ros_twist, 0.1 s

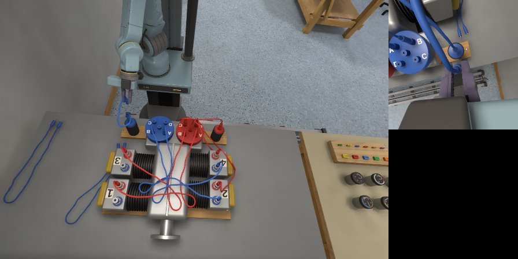R 442 -53 235, 55 -9 -83, -8 -100 6, 13. Base. Camera 900 172 883, -47 7 -88, -3 99 10

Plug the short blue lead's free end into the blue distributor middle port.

twist: {linear: {x: 0.046, y: 0.131, z: 0.006}, angular: {x: -0.01, y: -0.18, z: -0.31}}
gripper: {position: 0.000}
cmd_vel: {linear: {x: 0.000, y: 0.000}, angular: {z: 0.00}}
